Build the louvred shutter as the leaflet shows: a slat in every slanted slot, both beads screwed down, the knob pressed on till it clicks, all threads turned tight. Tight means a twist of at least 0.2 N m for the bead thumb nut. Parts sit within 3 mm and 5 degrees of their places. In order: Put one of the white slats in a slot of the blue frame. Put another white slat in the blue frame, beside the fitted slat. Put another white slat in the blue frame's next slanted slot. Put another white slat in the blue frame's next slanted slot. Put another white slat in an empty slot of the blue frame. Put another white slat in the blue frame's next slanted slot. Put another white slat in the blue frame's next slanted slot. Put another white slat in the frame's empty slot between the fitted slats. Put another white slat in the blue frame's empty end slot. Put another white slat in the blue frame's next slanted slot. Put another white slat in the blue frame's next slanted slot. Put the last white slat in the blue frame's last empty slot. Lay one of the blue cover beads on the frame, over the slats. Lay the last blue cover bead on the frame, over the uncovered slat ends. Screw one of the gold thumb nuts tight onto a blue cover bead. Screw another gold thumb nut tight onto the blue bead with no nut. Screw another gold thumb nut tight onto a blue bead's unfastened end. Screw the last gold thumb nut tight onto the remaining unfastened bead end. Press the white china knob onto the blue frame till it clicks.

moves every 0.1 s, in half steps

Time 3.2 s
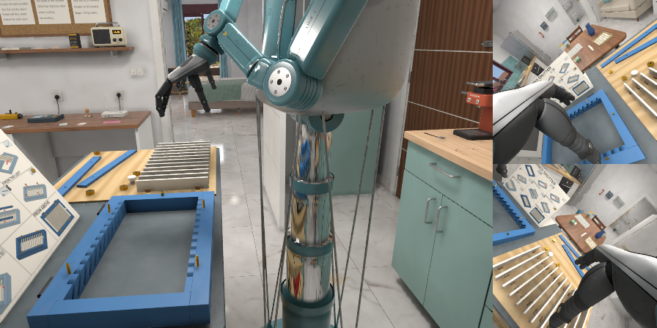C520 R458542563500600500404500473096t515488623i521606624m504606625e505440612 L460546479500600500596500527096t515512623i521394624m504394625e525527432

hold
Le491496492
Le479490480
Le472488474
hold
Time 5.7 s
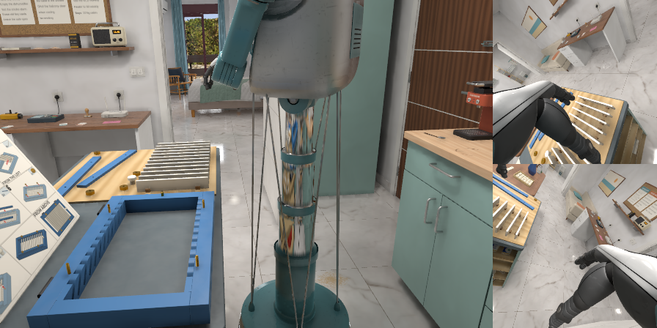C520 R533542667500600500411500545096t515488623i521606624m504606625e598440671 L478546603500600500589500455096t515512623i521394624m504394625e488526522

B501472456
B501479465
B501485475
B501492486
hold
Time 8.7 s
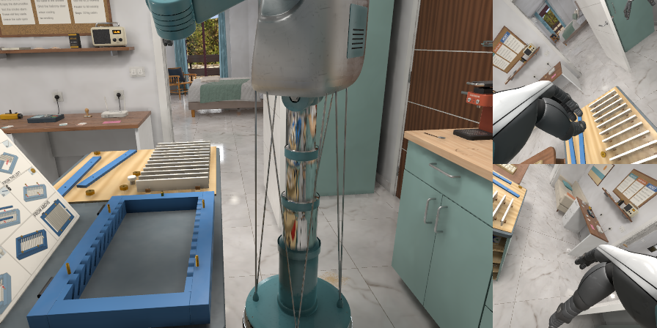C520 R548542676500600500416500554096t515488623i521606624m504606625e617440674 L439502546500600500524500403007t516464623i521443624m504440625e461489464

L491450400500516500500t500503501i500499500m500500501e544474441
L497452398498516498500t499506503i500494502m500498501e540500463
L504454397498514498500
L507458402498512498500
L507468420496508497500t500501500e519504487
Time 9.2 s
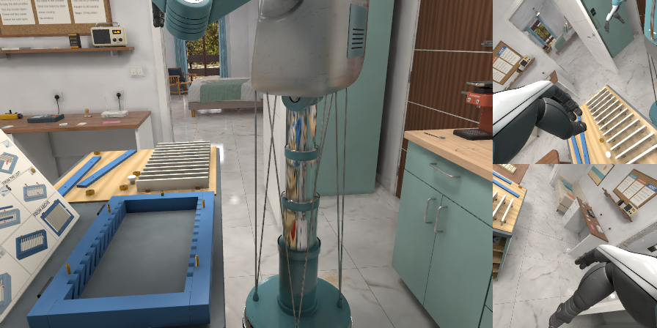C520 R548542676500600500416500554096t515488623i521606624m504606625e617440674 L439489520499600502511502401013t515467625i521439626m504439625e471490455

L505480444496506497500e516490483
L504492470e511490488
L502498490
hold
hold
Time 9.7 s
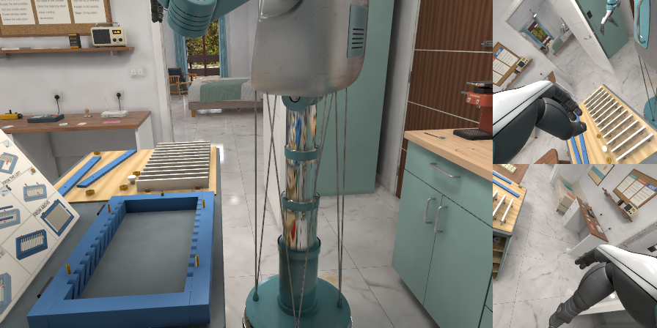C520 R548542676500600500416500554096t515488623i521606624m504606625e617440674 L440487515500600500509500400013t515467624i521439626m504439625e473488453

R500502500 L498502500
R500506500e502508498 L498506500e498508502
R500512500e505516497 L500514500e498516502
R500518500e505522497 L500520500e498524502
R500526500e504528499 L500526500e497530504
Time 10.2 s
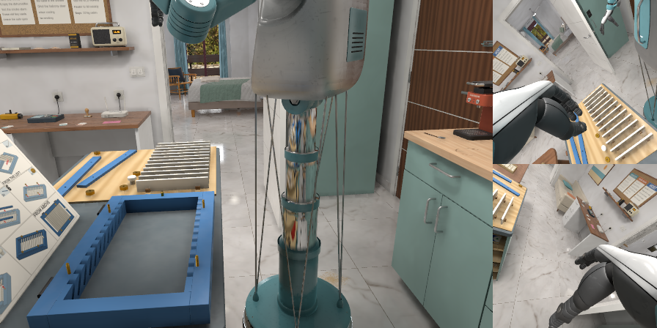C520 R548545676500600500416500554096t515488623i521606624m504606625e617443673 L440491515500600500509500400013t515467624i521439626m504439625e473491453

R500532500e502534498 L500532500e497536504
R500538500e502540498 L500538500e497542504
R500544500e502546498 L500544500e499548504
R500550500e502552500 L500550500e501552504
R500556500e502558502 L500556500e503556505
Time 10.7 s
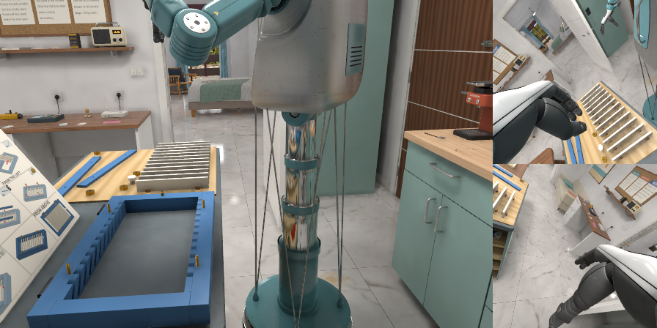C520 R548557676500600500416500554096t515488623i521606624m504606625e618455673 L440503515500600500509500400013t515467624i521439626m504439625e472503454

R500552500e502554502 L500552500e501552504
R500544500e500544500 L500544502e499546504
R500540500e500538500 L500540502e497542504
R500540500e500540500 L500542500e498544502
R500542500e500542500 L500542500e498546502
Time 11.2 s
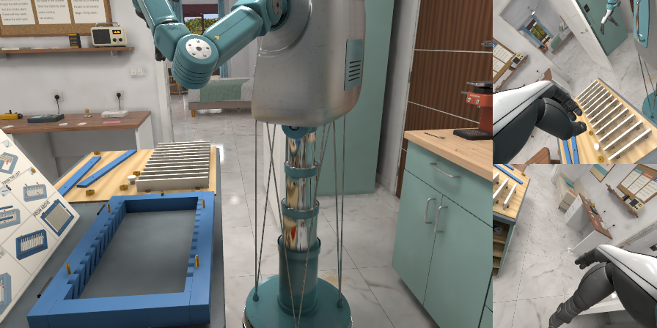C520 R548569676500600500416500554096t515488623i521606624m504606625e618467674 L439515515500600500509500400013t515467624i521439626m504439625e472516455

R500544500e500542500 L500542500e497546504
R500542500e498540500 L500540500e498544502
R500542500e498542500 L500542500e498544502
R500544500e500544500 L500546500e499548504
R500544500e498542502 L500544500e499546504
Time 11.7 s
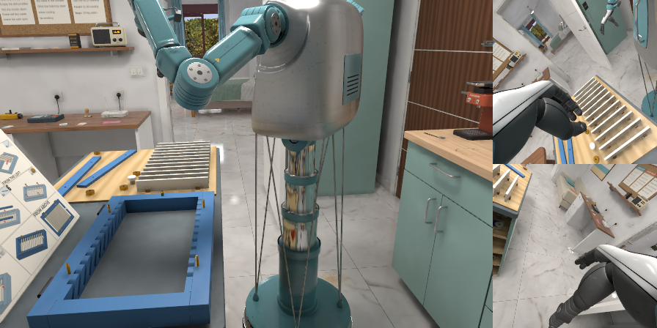C520 R548581676500600500416500554096t515488623i521606624m504606625e618478674 L440526515500600500509500400013t515467624i521439626m504439625e472528456

R500542500e498540502 L498540500e497544504
R500540500e498538500 L498540500e497542504
R500540500e498538500 L500540500e497544504
R500540500e498538500 L500540500e497544504
R500540500e498538502 L500540500e497544504
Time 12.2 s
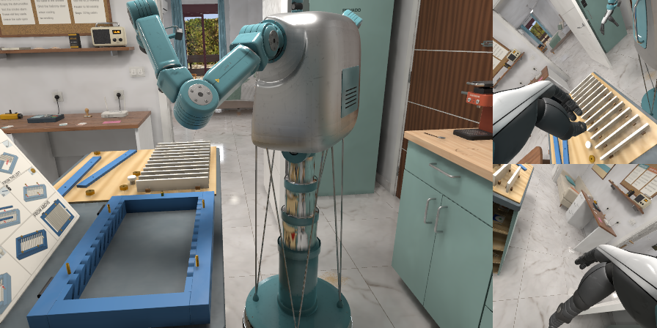C520 R548592676500600500416500554096t515488623i521606624m504606625e617489674 L439537515500600500509500400013t515467624i521439626m504439625e471540457

R500536500e498534500 L500538500e496540501
R500540500e496538501 L500542500e495544503
R500542500e496540501 L500542500e495546503
R500546500e496542501 L500544502e497548506
R500544500e496542501 L500542500e495546505
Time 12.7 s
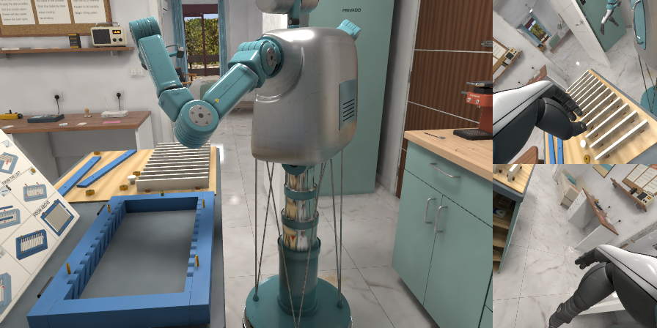C520 R548603676500600500416500554096t515488623i521606624m504606625e616499674 L439548515500600500509500400013t515467624i521439626m504439625e470552458

R500544500e496542501 L500544500e497548506
R500542500e496538501 L500542500e497546504
R500542500e496540501 L500544500e497546504
R500544500e496542501 L500544500e497548506
R500542500498500498500e496538501 L500542500e495546505
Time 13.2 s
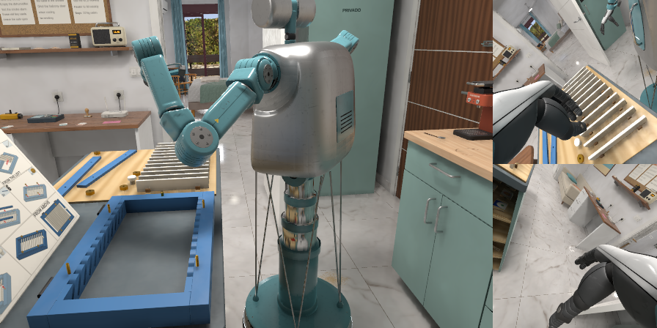C520 R548614676500600500416500554096t515488623i521606624m504606625e615510674 L439560515500600500509500400013t515467624i521439626m504439625e470565459

R498546500e493540505 L500544500e495546505
R498548500498500498500e491542506 L500544500e495548505
R500550500498500498500e488544508 L500544500e495548507
R500548502498500498500e489540506 L500540500e493544505
R500552500499500496500e486544508 L500542500e493546505
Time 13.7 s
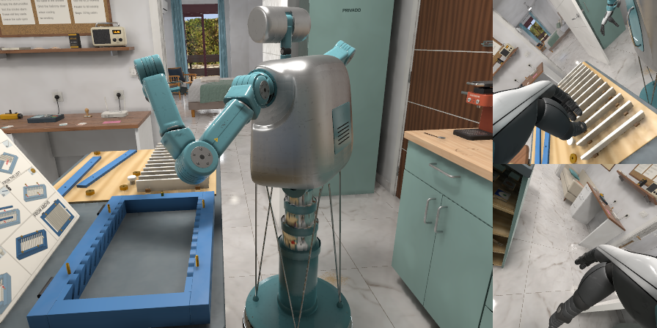C520 R548627676503600498416503554096t515488623i521606624m504606625e613521676 L439571515500600500509500400013t515467624i521439626m504439625e468578460

R498552500497500495500e486544510 L500544500e493550507
R498554500497500495500e486544510 L500546500e495550507
R500554502497500495500e486544510 L500546500e495550507
R500552502e486542510 L500544500e493548507
R500544502498500498500e487536506 L500536500e491544506
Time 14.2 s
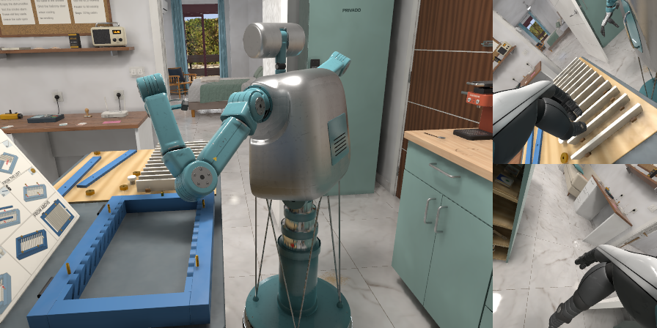C520 R548641676506600496416507553096t515488623i521606624m504606625e609533678 L439583515500600500509500400013t515467624i521439626m504439625e467591462

R500536500498500498500e487528504 L500530500e489536504
R500498498500500500500 L500500498500500500500
hold
hold
R500502500 L500502500
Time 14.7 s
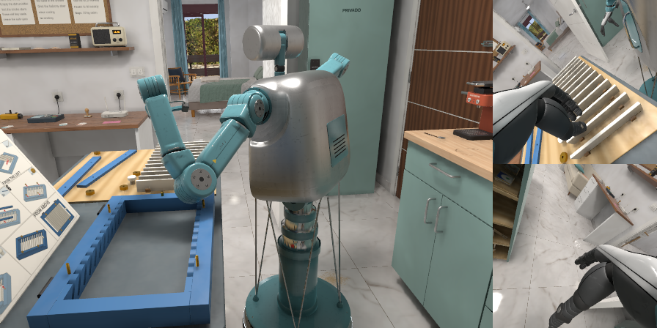C520 R548642676506600496416508553096t515488623i521606624m504606625e608534679 L439583515500600500509500400013t515467624i521439626m504439625e466593462

hold
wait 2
L499500504500502500500
L498498510500506502500
L497492516499510504500e483490503
L497490524499512504500e477486506
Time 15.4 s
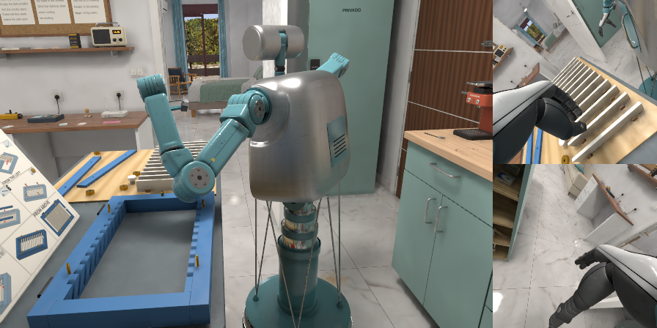C520 R548642676506600496416508553096t515488623i521606624m504606625e608534679 L439582517498600499505499400013t515467624i521439626m504439625e464591462

L496488530497516506500e473482503
L497488534497518507500e471472505
L497486536497520507500e469468504
L499484536495522507500e467462504
L501486537492522509500e466456506
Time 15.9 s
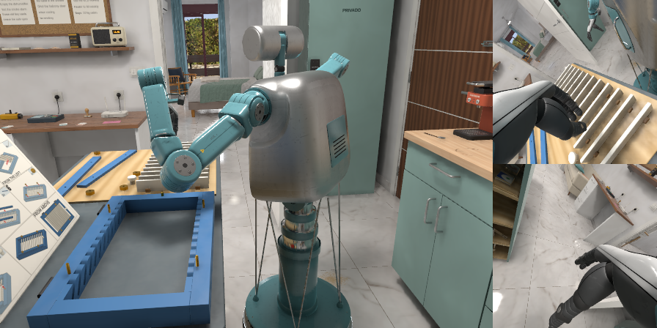C520 R548642676506600496416508553096t515488623i521606624m504606625e608534679 L438579525492600496488495401013t515467624i521439626m504439625e456583463

L503488535492522509500e471450503
L504488533492520509500e476446499
L505490527491518506500e480442500
L506494522489516506500e486440497
L503498515489514506500e496438491
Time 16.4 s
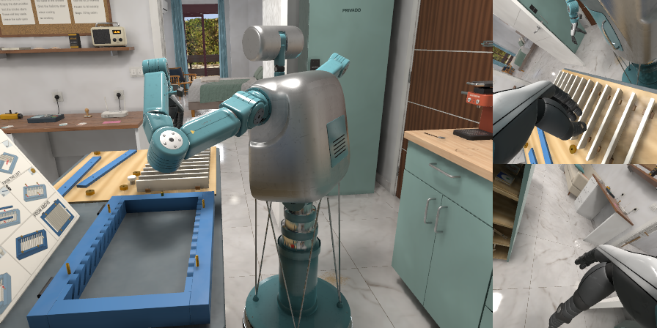C520 R548642676506600496416508553096t515488623i521606624m504606625e608534679 L439576533484598488471484406013t515467624i521439626m504439625e450567463

L502500509489510504500e505434487
L500504500489504502500e514438482
Re500500500 L500506492490498500500e520444481
L497508485492494498500e527446479
L496508479494492497500e537450475
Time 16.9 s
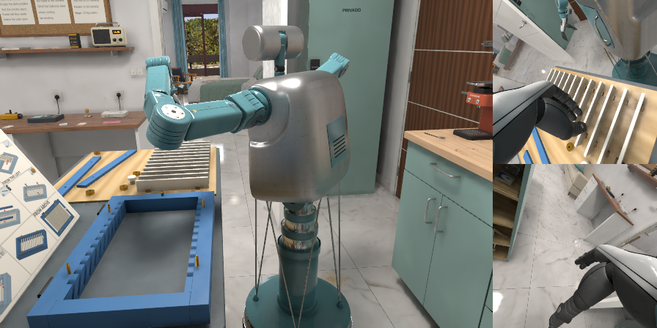C520 R548642676506600496416508553096t515488623i521606624m504606625e608534679 L439577532482596479469474408013t515467624i521439626m504439625e454551458

L495510473498488498500e548454473
L496512469501484496500e555466468
L496512467505482495500e557478470
L497514465507482495500e558486473
L498514467509480496500e558492475
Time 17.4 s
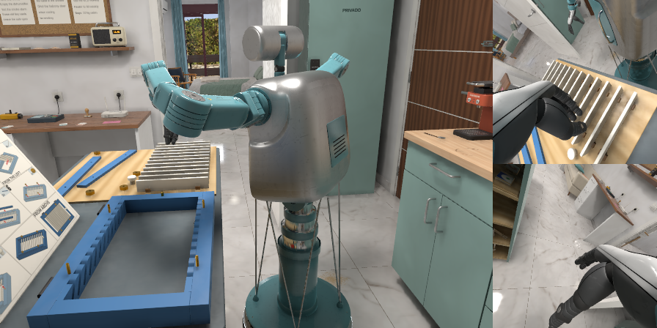C520 R548642676506600496416508553096t515488623i521606624m504606625e608534679 L438580524488597479481477405013t515467624i521439626m504439625e468543451

L500516467511480494500e558500476
L501516472513480494500e555508480
L501516474513482494500e552512482
L502516478513484494500e546514484
L501516482515484495500e541516488
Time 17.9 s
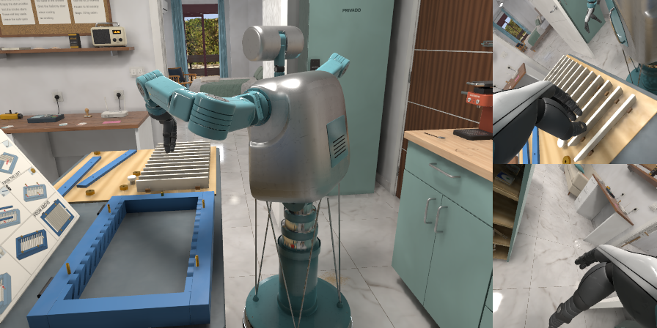C520 R548642676506600496416508553096t515488623i521606624m504606625e608534678 L439584517497599489497489401013t515467624i521439626m504439625e482545446

L503514486513486496500e537520489
L502512488511488498500e530518494
L502510492509492498500e526516493
L503506494509494498500
L500504498
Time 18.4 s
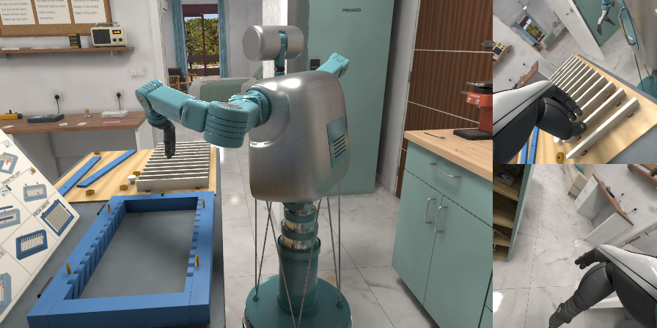C520 R548642676506600496416508553096t515488623i521606624m504606625e608534679 L439587514500600499507499400013t515467624i521439626m504439625e490549444

L500502498502498500500
hold
L500500500
hold
hold
L500518500
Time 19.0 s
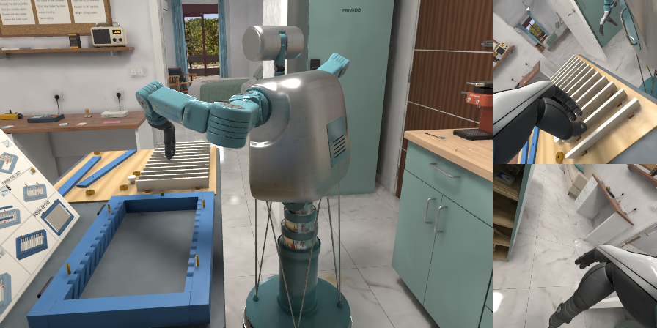C520 R548642676506600496416508553096t515488623i521606624m504606625e608534679 L439587514500600500508500400013t515467624i521439626m504439625e491549444

L500538500
L500552500
L500556500
L500552500
L500542500
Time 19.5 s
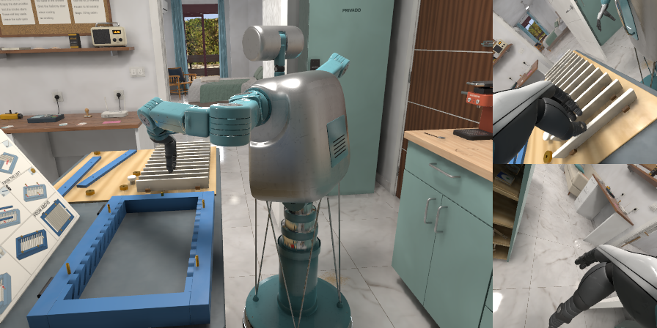C520 R548642676506600496416508553096t515488623i521606624m504606625e608534679 L439600514500600500508500400013t515467624i521439626m504439625e492549444

L500522500
L500508500
hold
hold
hold
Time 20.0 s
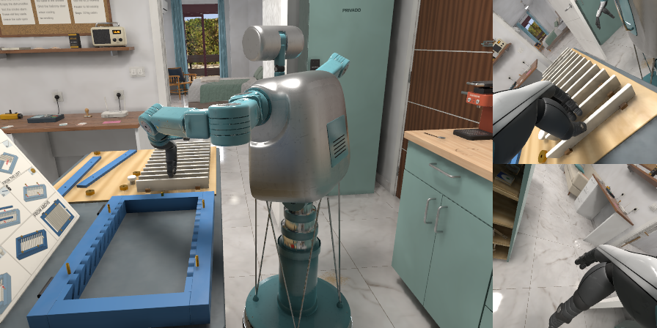C520 R548642676506600496416508553096t515488623i521606624m504606625e608534679 L439603514500600500508500400013t515467624i521439626m504439625e491549444

L500512500
L500524500t500497500i500504500m500503500
L500528500t500495500i500506500m500505500
L500522498498500500500t500495500i500506500m500505500
L500512500t500495500i500507500m500505500
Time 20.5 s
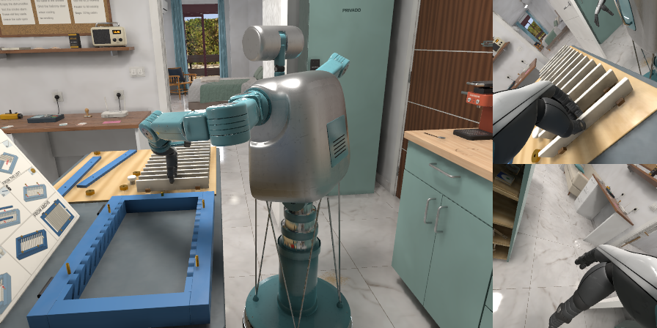C520 R548642676506600496416508553096t515488623i521606624m504606625e608534679 L439608514500600499508499400005t515464625i521444626m504443625e491549444

L500504500t500500499i500501499m500503500e498508500
L500502500t501494498i500505498m500501499
Lt501487495i499508496m500502498
Lt502482494i499511496m500504498
L500496500m500504498
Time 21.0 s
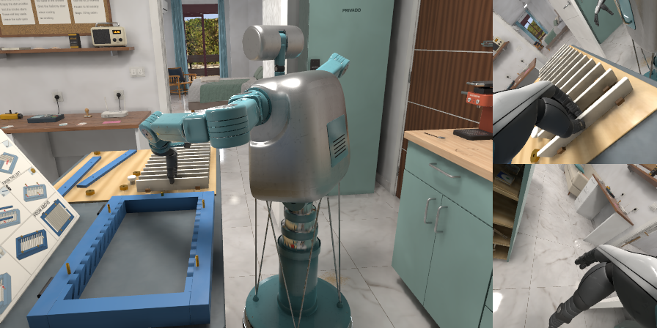C520 R548642676506600496416508553096t515488623i521606624m504606625e608534679 L439609514500600499508499400003t515463624i521445626m504444625e491550444

L500474500t502485495
L500448498i499512495m500505498
L499426484494500499500
L499416465484500497500
L499434443474500497500
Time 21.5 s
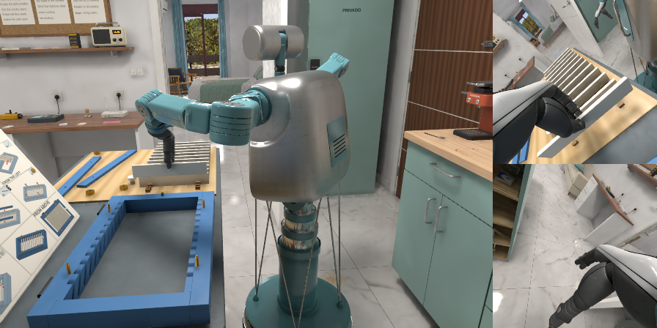C520 R548642676506600496416508553096t515488623i521606624m504606625e608534679 L439592509501600492508492401003t515463624i520445626m504444625e492548443

L500464425466500497500
L500486414462500497500
L500498414460502496500e506486501
L498502414460502498500
L499504412460500498500
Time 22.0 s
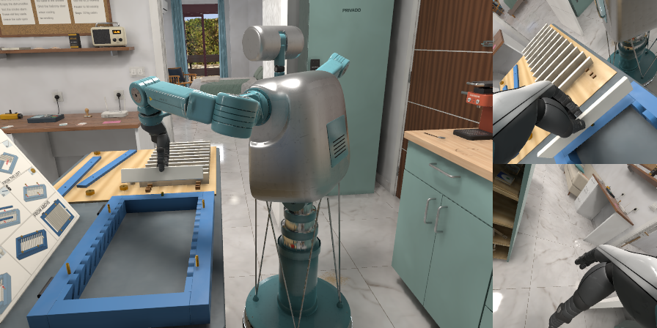C520 R548642676506600496416508553096t515488623i521606624m504606625e608534679 L439589485502591459507459409003t515463624i520445626m503444625e494544444

L501508411462500497500
L501516411464502497500
L502530417472502499500
L501540429482500499500
L502542445490500498500e516504499
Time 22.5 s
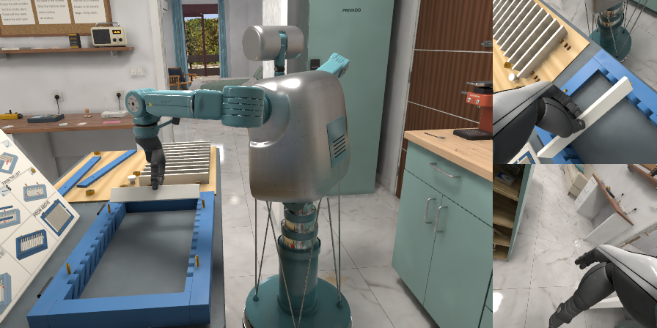C520 R548642676506600496416508553096t515488623i521606624m504606625e608534679 L440596463504579439506439421003t515463624i520445626m503444625e499540444

L503536464
L501520482
L501506494
hold
hold
L500504498
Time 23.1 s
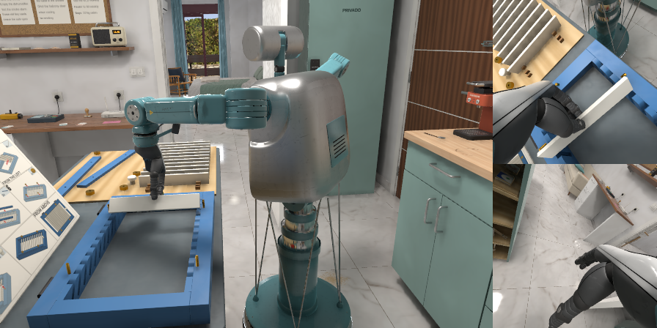C520 R548642676506600496416508553096t515488623i521606624m504606625e608534678 L440600460504578438505438422003t515463624i520445626m503444625e501541444

L499510496
L500514492
L502514490
L502510492
L500508498
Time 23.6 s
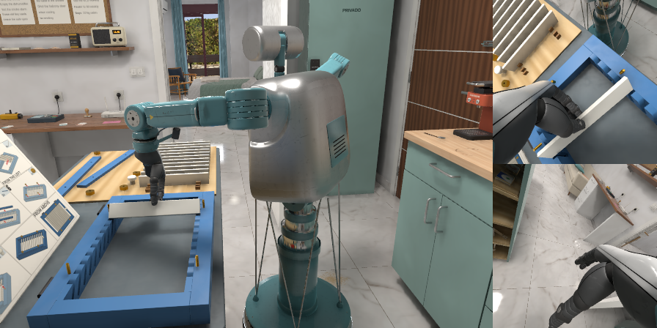C520 R548642676506600496416508553096t515488623i521606624m504606625e608534678 L440603458504578438505438422003t515463624i520445626m503444625e501541444

L500506498
L501506494t501485495m501505497
L500508492
L500510492
L499506494
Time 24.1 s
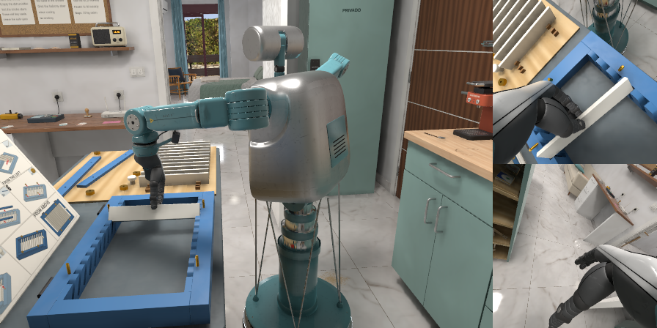C520 R548642676506600496416508553096t515488623i521606624m504606625e608534678 L440605456504578438505438422003t515463624i520445626m504445625e501541444

L501502496
hold
hold
L500502498498498498500
L499508496497496495500
L500516488
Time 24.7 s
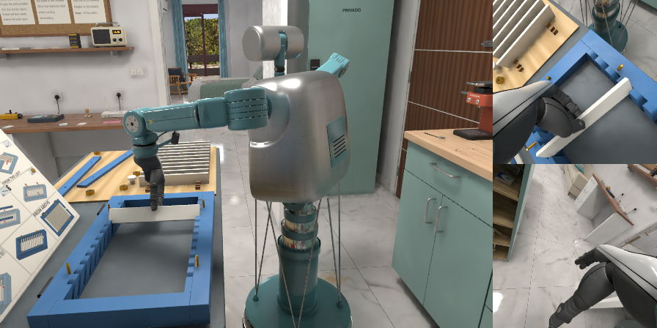C520 R548642676506600496416508553096t515488623i521606624m504606625e608534678 L440606456506577437505437423003t515463624i520445626m504445625e501541444

L501522482t501489496i500508497m500503498
L502524480t500496499i500503499m500501500
L501522482t500501500i500499500m500499500
L500514490t500501500m500499500
Lt500502500i500498500m500498500
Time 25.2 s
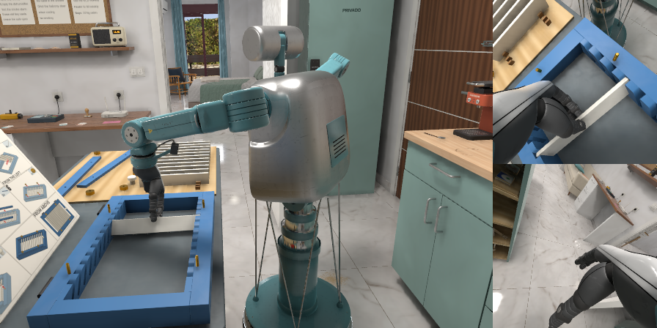C520 R548642676506600496416508553096t515488623i521606624m504606625e608534678 L441611451507577437505437423006t515465624i521444626m504443625e501541444

L500500500t500502500i500498500m500498500
Lt500503500i500497500m500497500
hold
Lt500501500i500497500
Lm500499500
L498490508t501500500
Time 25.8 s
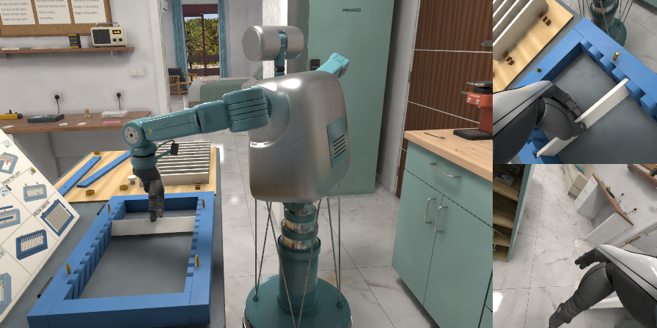C520 R548642676506600496416508553096t515488623i521606624m504606625e608534678 L441611451507577437505437423013t514468624i521439626m504440625e501541444

L498472522
L497460546504500499500e492504498
L496454573512500500500
L495460591520500502500
L497474599528500503500
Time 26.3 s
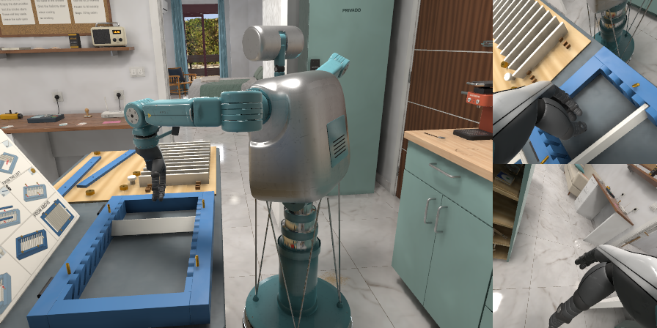C520 R548642676506600496416508553096t515488623i521606624m504606625e608534679 L440601469506583445506445417013t515468624i521439626m504439625e498542444

L498484604532500504500
L498486604534498503500
L498486604534498503500e476522499
L498488604534500503500e474524499
L498488604534500504500e471522501
